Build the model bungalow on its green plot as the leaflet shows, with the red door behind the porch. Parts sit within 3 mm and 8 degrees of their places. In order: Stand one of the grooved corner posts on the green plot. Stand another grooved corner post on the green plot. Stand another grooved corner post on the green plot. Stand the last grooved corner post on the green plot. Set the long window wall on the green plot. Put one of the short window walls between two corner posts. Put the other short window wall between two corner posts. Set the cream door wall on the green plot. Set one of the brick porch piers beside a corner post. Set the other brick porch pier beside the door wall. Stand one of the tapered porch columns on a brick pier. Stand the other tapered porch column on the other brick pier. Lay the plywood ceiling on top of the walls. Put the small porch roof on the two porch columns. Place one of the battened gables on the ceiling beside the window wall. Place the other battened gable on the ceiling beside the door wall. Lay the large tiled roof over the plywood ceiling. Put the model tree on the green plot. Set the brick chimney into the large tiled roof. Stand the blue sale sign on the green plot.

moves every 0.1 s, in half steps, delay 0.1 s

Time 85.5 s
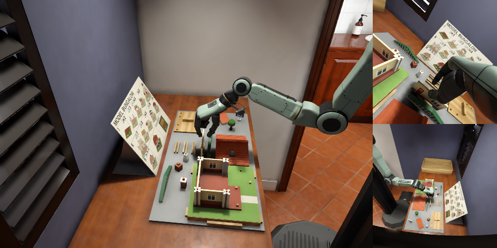C535 R516672480491600501400491502007t519537649i521575650m508553590r487549580e629633449

R495506533498532499500
R496502520499520498500
hold
hold
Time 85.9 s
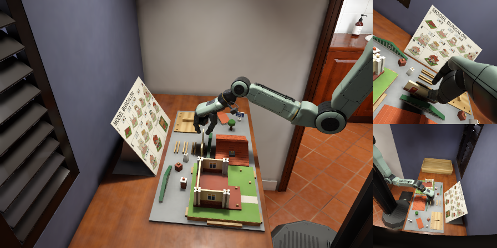C535 R515673486492600501403492521007t519537649i521575650m508553590r487549580e627633450

hold
hold
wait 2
R500520500
R498542501
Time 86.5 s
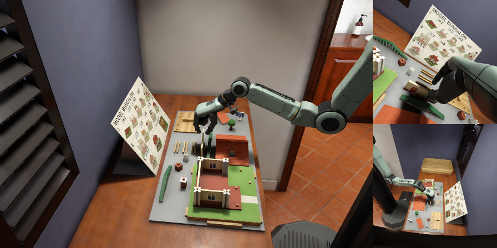C535 R515673486492600501402492521007t519537649i521575650m508553590r487549580e627633449

R498548501
R500544500t500502500i500498500
R502530499t500505500i500494500
R502512499
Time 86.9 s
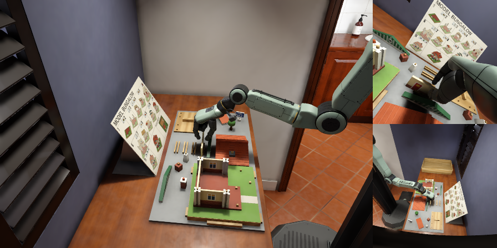C535 R515682486493600501402493521007t519538649i521575650m508553590r487549580e628633449

Rt500505500i500494500
R500500500t500504500i501494500
Rt500504500i501494500
Rt500504500i501494500
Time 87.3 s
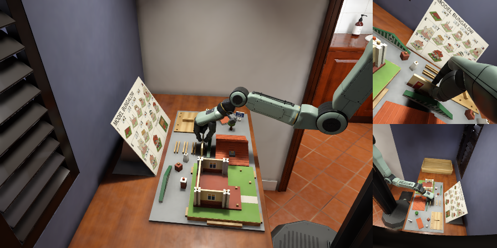C535 R515684486492600501402492521000t519543649i522568651m508553590r487549580e628633449

Rt501503499i501495498
Rt501509497i502490496m500500497r500500497
Rt501515494i502486494m500499496r500500496
Rt502519494i502488495
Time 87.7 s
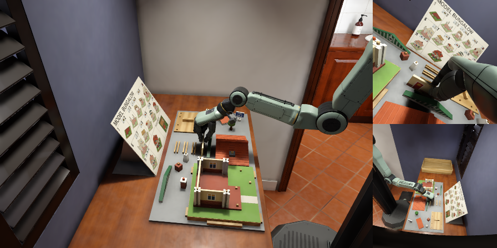C535 R515684486492600501402492521000t520542649i523563650m508553589r487549579e628633449

Rt502519493i502490495m500500496r500500497
Rt502517494m500500496r500500497
R500496500t502517494i502489495m500500496r500500497
R500478500i502486494m500500496r500500497
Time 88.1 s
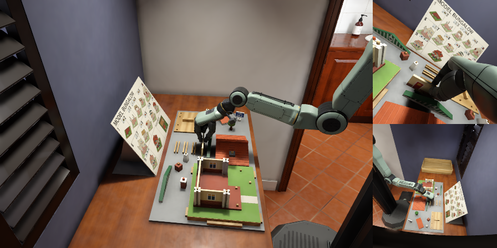C535 R515684486492600501402492521000t520545648i523564651m508552584r487549574e628633449

R501458498t502513496i502485494m500500496r500501497
R505444482
R511436461m500500497r500501497
R516430443
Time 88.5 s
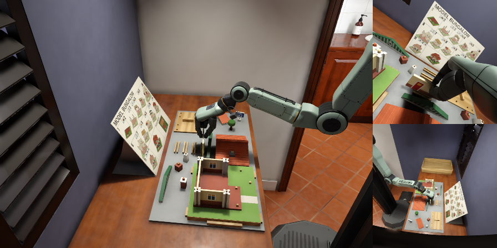C535 R515676484492600501403492521000t519546648i523565650m508552579r487549571e629633449

R516428430t502514495m500501498r500501498
R518430421
R521438416m500502499r500502499
R523452410
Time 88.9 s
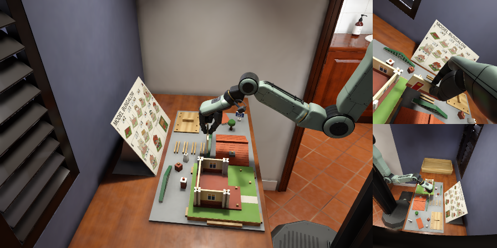C535 R519660470492600502403492521000t519546648i523565650m508553577r487550568e632634444

R525470403
R526484398499500496500
R525492396
R525500396498500499500
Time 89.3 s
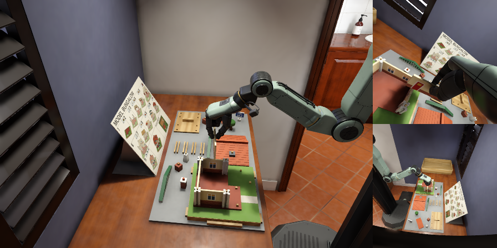C535 R524653449493600502403492521000t519546648i523565650m508554576r487552568e636635440

R526504400498500499500
R525506411
R519508425
R511516453498500499500
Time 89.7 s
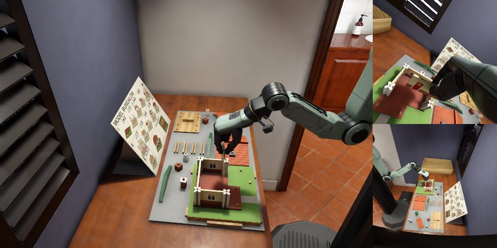C535 R530653427493600502403493522000t519546648i523565650m508554576r487552568e641636437

R504524480
R501518496499500498500
Rt503513495
hold
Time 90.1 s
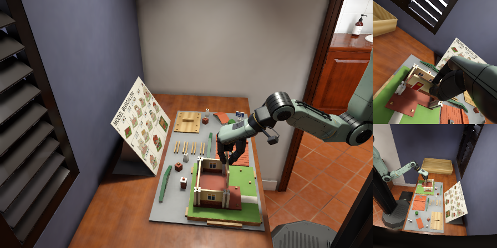C535 R532657420494600501403494522000t519546648i523565650m508554576r487552568e642636436

hold
hold
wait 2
R502500499501502502500
R506502500505506503500
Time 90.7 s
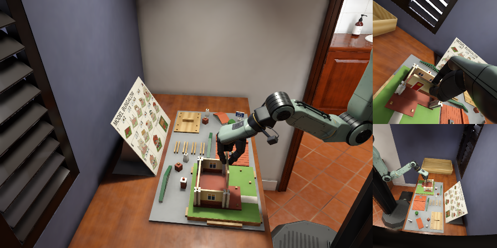C535 R532657420494600501403494522000t520546648i523565650m508554576r487552568e642636436

R506504500506506505500
R502506499
R500508500
R500508500
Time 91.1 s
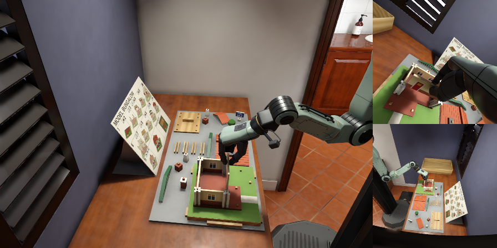C535 R532658420492600504404491525000t520546648i523565650m508554576r487552568e644636437

R500508500
R500508500
R500508500t504514496
R500508500
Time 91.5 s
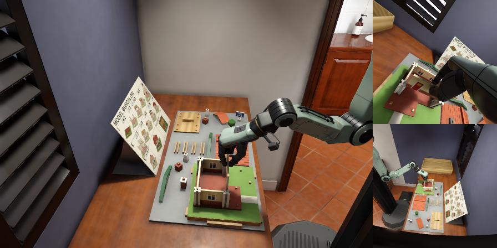C535 R532660420492600504404491525000t520546648i523565650m508554576r487552568e645636437

R500506500
hold
hold
hold
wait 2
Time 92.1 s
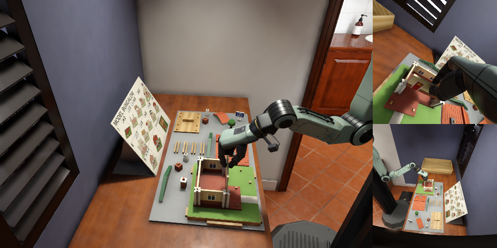C535 R532661420492600504404491525000t520546648i523565650m508554576r487552568e645636437

R500514500501500498500
R500530500
R500534500502498499500
R501534502502498499500
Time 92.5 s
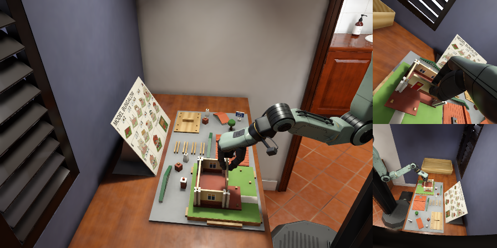C535 R532665420493600505403492525000t520546648i523565650m508554576r487552568e645636437

R501534502
R500534500
R500530500
R500526500
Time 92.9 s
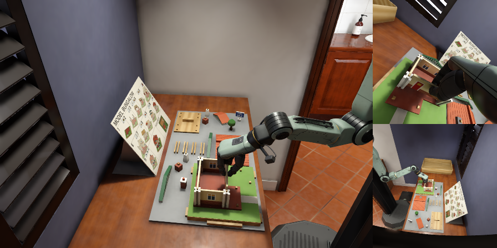C535 R532673421493600505403492524000t520546648i523565650m508554576r487552568e647636437

R500520500
R500514500
hold
R500502500
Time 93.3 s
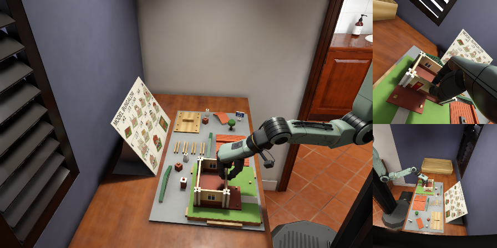C535 R532677421493600505403492524000t520546648i523565650m508554576r487552568e648636438

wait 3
R500500500t502507498i501493498
R500498500t500499500i500499500
R500498500i500501500
Rt500499500
Ri500501500
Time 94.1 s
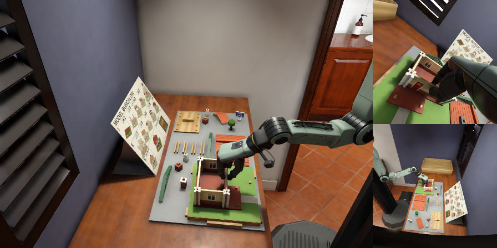C535 R532677421493600505403492524000t520544648i523566651m508554576r487552568e648636438

Rt500499500
Rt500495500i499505500m500500501r500500501
Rt500492500i498509499m500501504r500498505
Rt500494500i499507499m500498508r500497508
Rt500498500i499504500m500496507r500497508
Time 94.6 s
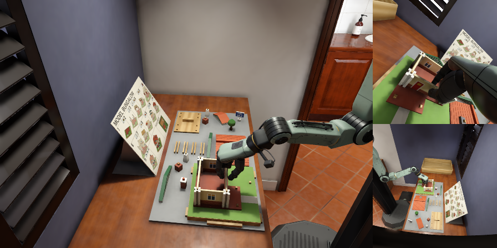C535 R532676421493600505403492524006t520538648i521572650m508555578r487551571e648636438

R500496500m500498507r500499506
R500480500m500500506r500500504
R499462504t500498500i500502500r500500503
R497456526502494499500t500494501i499505500
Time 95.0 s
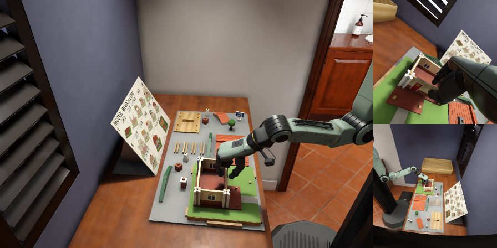C535 R532673421493600505403492524007t520537648i521575650m508552588r487549578e648636438

R495458552503488497500t500491500i499509499m500500501
R493462575506482498500t500492500i499508500
R492472592508478498500
R492488598508478500500
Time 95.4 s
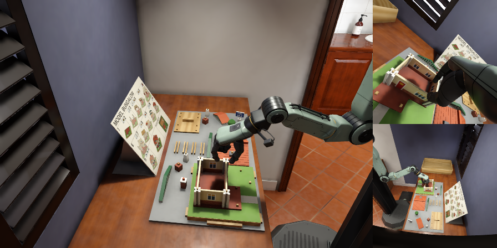C535 R531665434493599508401492513020t520529649i520583650m508552589r487549580e647636438

R492502598509478502500
R492514598509476502500
R492518598509476502500
R492518598507478502500
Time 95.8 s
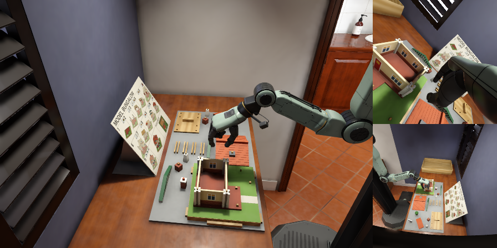C535 R529666456491599512401492494021t519528648i520584650m508552589r487549580e645636440

R492518598507478502500
R492518598509478503500
R492518598509476503500
R492518598509476502500
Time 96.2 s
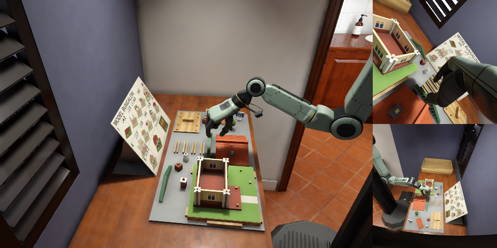C535 R527670478487598515403490476022t519528648i520584650m508552589r487549580e640635444

R492518598509478502500
R492518598509478502500
R493518600509478502500
R493518600509476502500
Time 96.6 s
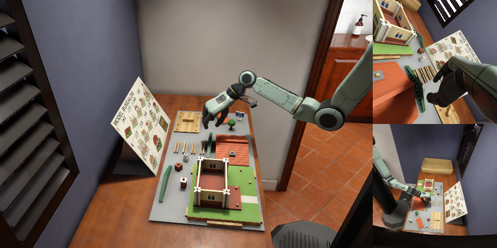C535 R525674500482597518409491459022t519528648i520584650m508552589r487549580e630633454

R492518598509476502500
R492516598507478502500
R494516596507478502500
R494514590509480502500
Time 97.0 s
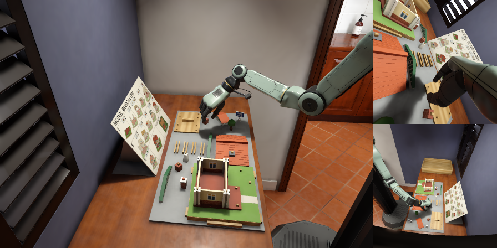C535 R523678523477595520419492442022t519528648i520584650m508552589r487549580e620626470

R493514581507482502500
R496510564505486503500
R497506547504490501500
R499504523504494499500
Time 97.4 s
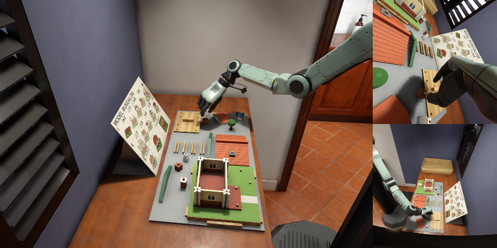C535 R522681539473594520427493432022t519528648i520584650m508552589r487549580e612616485

hold
hold
hold
R500500500
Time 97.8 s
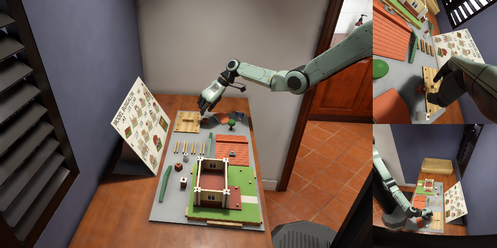C535 R522681541473594521428495431022t519528648i520584650m508552589r487549580e610613489

hold
hold
hold
R498514501
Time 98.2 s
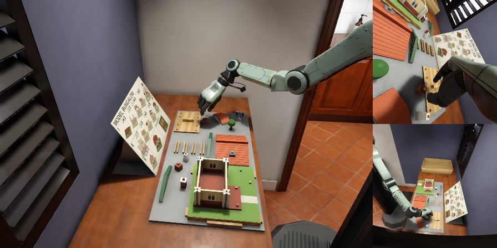C535 R522681541473594521428495431022t519528648i520584650m508552589r487549580e610613489

R497530503
R499540502
R500544500
R500540500
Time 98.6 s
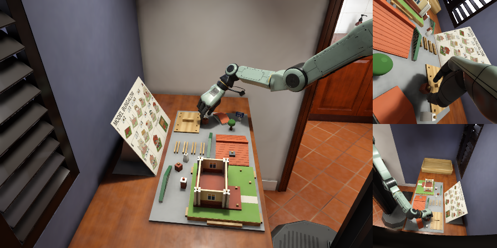C535 R522688541473594521428495431022t519528648i520584650m508552589r487549580e609611490

R500532500t500502500i500497500
R500520500t500505500i500494500
R500510500
Rt500504500i501494500
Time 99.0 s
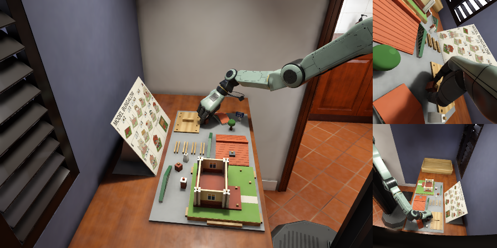C535 R522694541473594521428495431017t520531648i520581650m508552589r487549580e607608493

Rt500504500i501494500
Ri501494500
Rt500504500i501494500
Rt500501500i500496499
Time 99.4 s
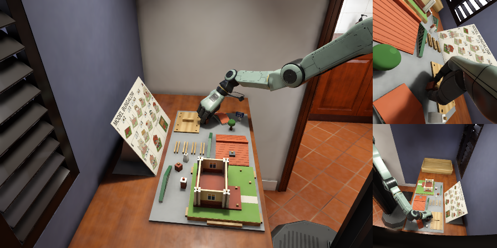C535 R521694541473594521428495431010t520534649i521575651m508552589r487549580e607608493

Rt501507498i501492497m500500498r500500498
Rt501513496i502487495m500500496r500500496
Rt501516495i502486495
Rt501516496i502486496m500500496r500500496
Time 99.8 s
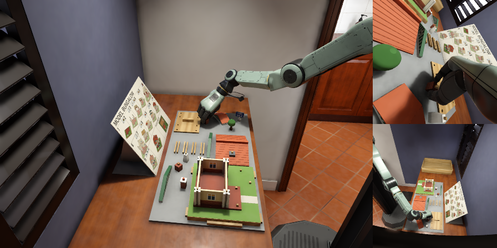C535 R522694541473594521428495431009t520535648i521573650m508552587r487549577e607608493

Rm500500496r500500497
R500496500m500500496r500500497
R500480500m500500496r500501497
R501462496
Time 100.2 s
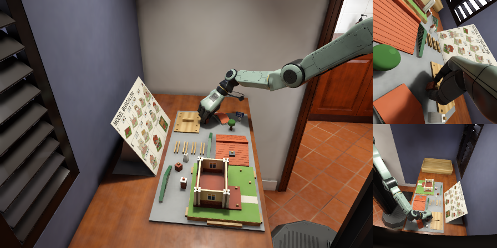C535 R521694541473594521428495431008t519536648i521573650m508553582r487549573e607608493

R505458474500498500500t502514496m500500496r500501497
R508462450500494500500
R511470426500490500500m500500497r500501497
R511474411500488500500m500501498
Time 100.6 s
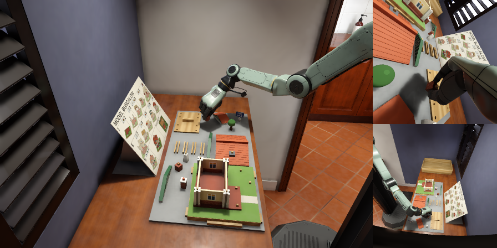C535 R523685534472594521430495429008t520536648i521573650m508553578r487550570e612616485

R512478402500488500500
R514478400500486500500m500501499r500501499
R514476400498486501500
R514476400498486499500
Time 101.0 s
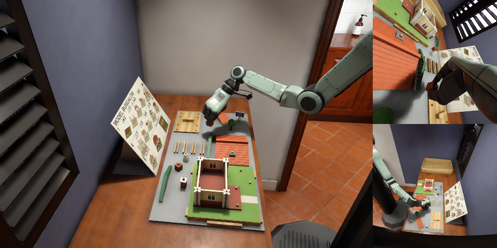C535 R526679512470594519437496422009t520536648i521573650m508554576r487551568e619626471

R514476400499486498500
R513476398500486500500
R513476398498486501500
R514476400498486499500
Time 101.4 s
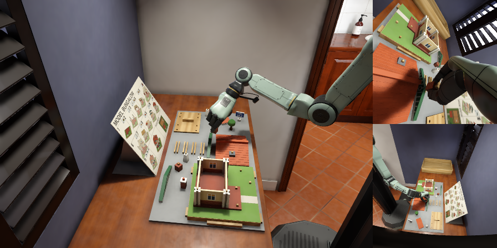C535 R529673490469594516445496416009t520536648i521573650m508554576r487551568e626631459

R514476400498486499500
R514476400498486501500
R514476400498486501500
R514474400499486498500
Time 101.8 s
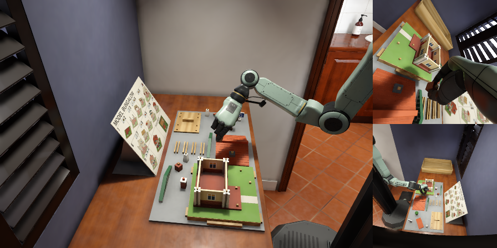C535 R532668468467594513454496411009t520536648i521573650m508554576r487551568e632634450

R514476402499486498500
R514478400498486501500
R514484400498486501500
R514492400498486501500
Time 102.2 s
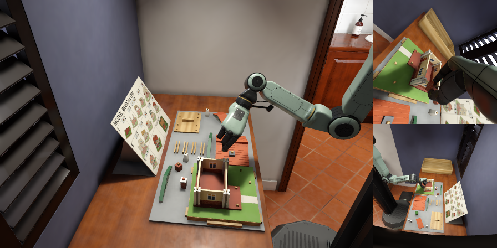C535 R535663445467594510464497407009t520536648i521573650m508554576r487551568e637635444

R513502398498486501500
R513510398498486499500
R514516400498486499500
R514522402498486501500
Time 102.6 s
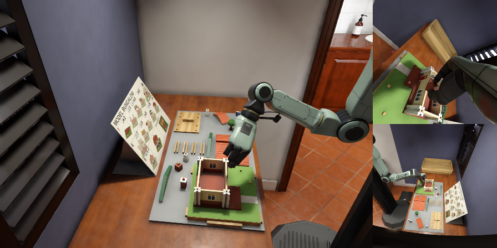C535 R538663423467594507473497404009t520536648i521573650m508554576r487551568e641636440

R513536406498486501500
R512550415498488501500
R507558435498490501500
R506560457
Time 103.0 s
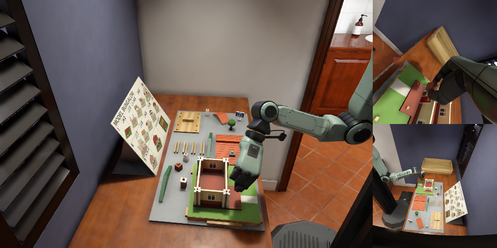C535 R540672403466594504482498402009t520536648i521573650m508554576r487551568e644636438

R502552479498496501500
R500542494
R500524500
hold
